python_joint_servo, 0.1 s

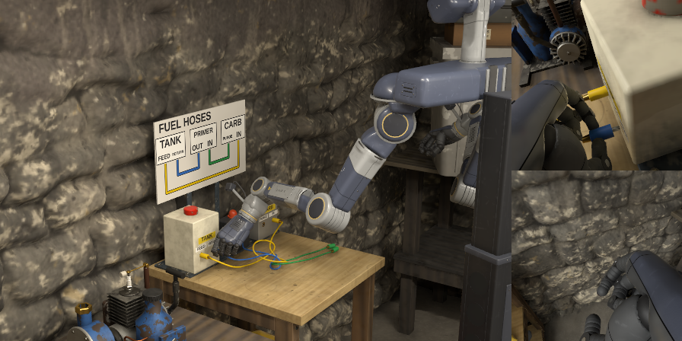R joints -4 22 47 112 30 -103 -1, 465 -270 262, 16 59 -79, 97 -26 0, 13, tips 18 27 106, 18 67 108, 6 44 74, -10 40 66, -21 39 59. L joints 50 35 -55 61 -13 -82 126, 509 493 49, 35 14 -93, 44 -90 3, 2, tips 18 -34 106, 19 -57 107, 7 -44 63, -10 -42 56, -22 -42 51. Torso joints 739. Base. Camera -1306 1458 907, 82 -49 -28, -52 -86 0
right.servo_j([-0.078, 0.391, 0.818, 1.951, 0.532, -1.794, -0.025])
right.gripper.move(0.013)
right.move_thumb(0.018, 0.027, 0.106)
right.move_index(0.018, 0.067, 0.108)
right.move_middle(0.006, 0.044, 0.074)
right.move_ring(-0.010, 0.040, 0.066)
right.move_little(-0.021, 0.039, 0.059)
left.servo_j([0.870, 0.611, -0.965, 1.059, -0.223, -1.426, 2.198])
left.gripper.move(0.002)
left.move_thumb(0.018, -0.034, 0.106)
left.move_index(0.019, -0.057, 0.107)
left.move_middle(0.007, -0.044, 0.063)
left.move_ring(-0.010, -0.042, 0.056)
left.move_little(-0.022, -0.042, 0.051)
torso.move(0.739)
base.move(0.000, 0.000, 0.000)

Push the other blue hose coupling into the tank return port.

right.servo_j([-0.079, 0.392, 0.817, 1.950, 0.531, -1.793, -0.025])
right.move_ring(-0.010, 0.040, 0.067)
right.move_little(-0.021, 0.039, 0.060)
left.servo_j([0.851, 0.628, -0.956, 1.031, -0.213, -1.418, 2.203])
left.gripper.move(0.000)
left.move_thumb(0.019, -0.044, 0.101)
left.move_index(0.020, -0.046, 0.102)
left.move_ring(-0.010, -0.042, 0.057)
left.move_little(-0.022, -0.041, 0.051)
